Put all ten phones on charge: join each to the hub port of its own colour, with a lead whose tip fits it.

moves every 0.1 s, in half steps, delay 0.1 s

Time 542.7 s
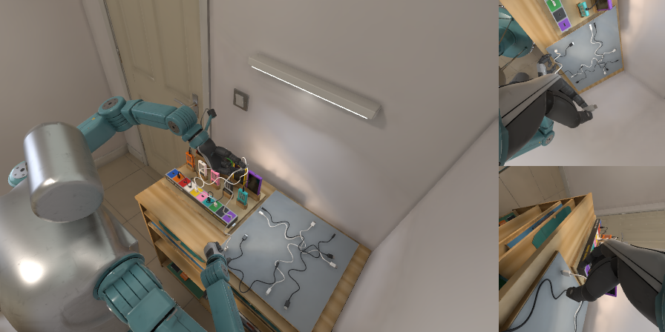C545 R499736368548578541435500576032t515514624i515579625m506544575e514681264 L509639388591501459503400506000t516465624i517444625m506455563e405633436

L498494499500496500500
L497490501500492500500
L494486501500484500500
L492484502500476500500
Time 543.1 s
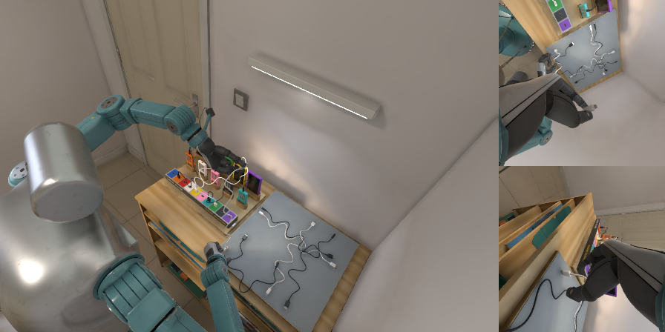C545 R499736368548578541435500576032t515514624i515579625m506544575e514681264 L509637388593501463503400507000t516465624i517444625m506455563e404631436

L487484501500470500500
L486488500500466500500
L486494500500464500500
L487498498500462500500e497452472
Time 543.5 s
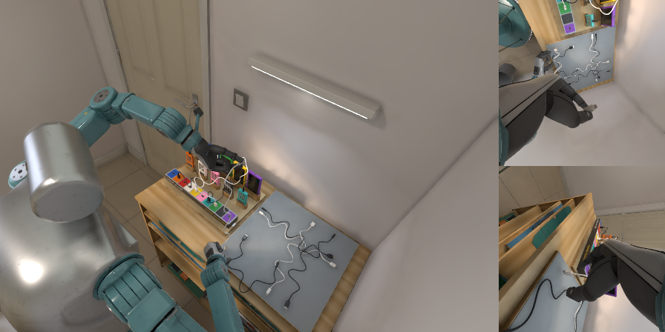C545 R499736368548578541434500576032t515514624i515579625m506544575e514681264 L506634390599500488501400507000t516465624i517444625m506455563e402621433

L487500498500462500500
L485500497499462502500
L487498498500464500500
L488500499500464500500
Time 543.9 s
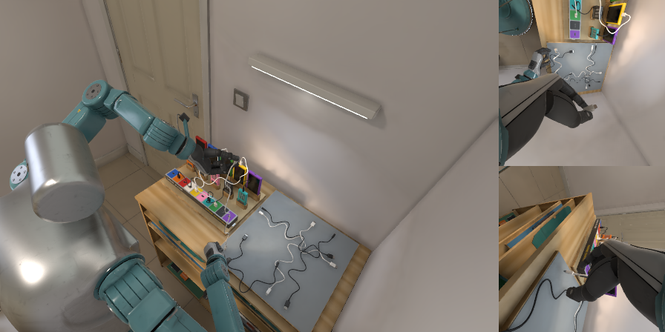C545 R499735368548578541434500576032t515514624i515579625m506544575e514681264 L504634390599500513500400507000t516465624i517444625m506455563e402614428

L489504498500468500500
L492508497500476500500
L496514499499484502500
L497518501499490502500
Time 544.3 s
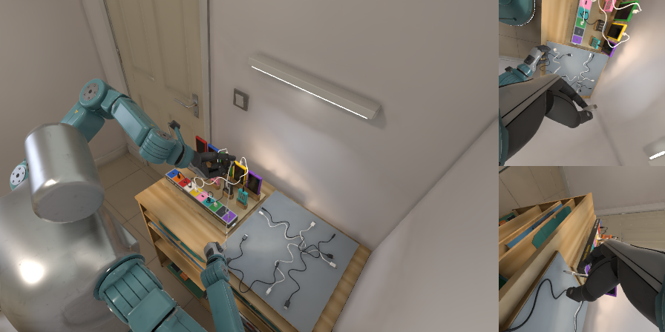C545 R499736367548578541435500576032t515514624i515579625m506544575e514681264 L502635391595500533498400506000t516465624i517444625m506455563e405610421

L499518502
L500516500500498500500
L500512500
L500508500
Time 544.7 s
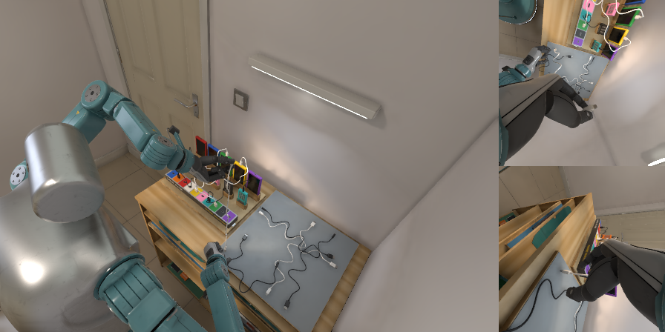C545 R499736368548578541435500576032t515514624i515579625m506544575e514681264 L501639391593500536498400507000t516465624i517444625m506455563e406610420

hold
hold
hold
hold
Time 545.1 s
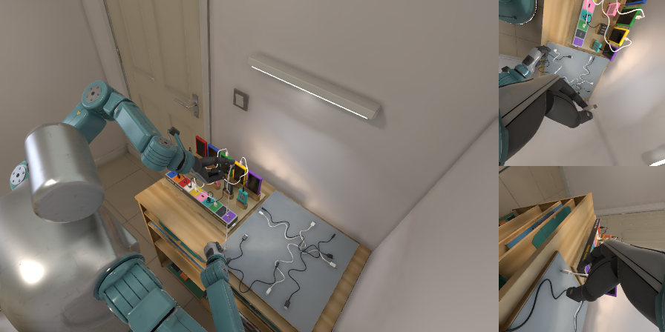C545 R499736368548578541435500576032t515514624i515579625m506544575e514681264 L501639391593500536498400507000t516465624i517444625m506455563e406610420

hold
R498502503501504498500t500506500i500495500
R496506507502510497500
R494512513504518491500i500495500
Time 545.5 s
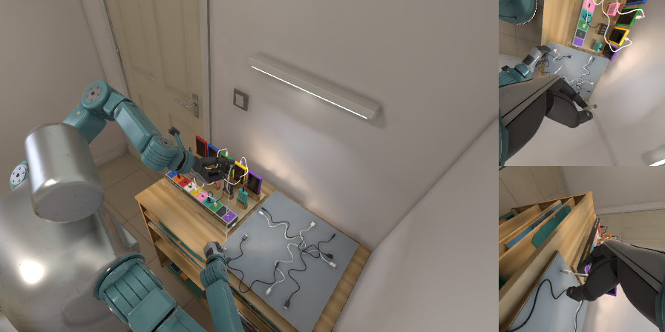C545 R499736368550577540437500578026t515518625i515576625m506543575e513684264 L501639391593501536498400507000t516465624i517444625m506455563e406610420

R492518519506526487500t500504500i500495500
R493518522507532486500t500504500
R491518520508534484500t500502500i500498500
R490520522508534484500t501510498i501490498m500500498
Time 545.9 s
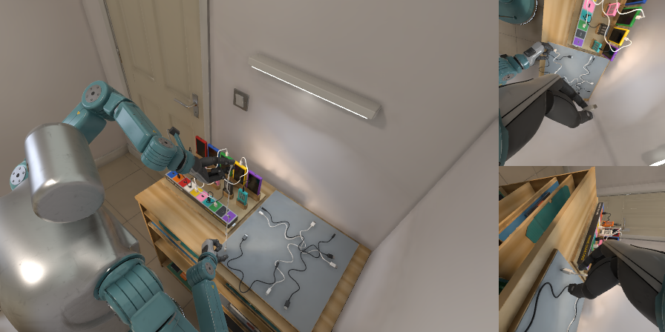C545 R498739372563570533452501588021t515522625i515572625m506543575e504698266 L501639391593501536498400507000t516465624i517444625m506455563e406610420

R490520522508534484500t500502500i500498500m500500499
R492520523508534484500t501511498i501490498m500500498
R492520523508534484500t499497501i499503501m500500501
R494518523507532486500
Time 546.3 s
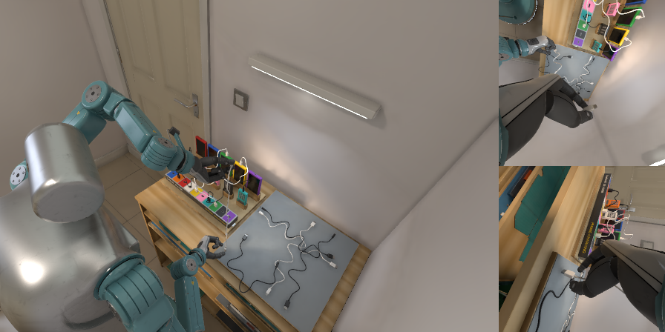C545 R497743376577561519476500597009t516530623i516564624m506543573e486716273 L501639391593501536498400507000t516465624i517444625m506455563e406610420

R497518522507528486500t499494501
R506514516505520489500
R512512511504514493500i500501500
R516508506
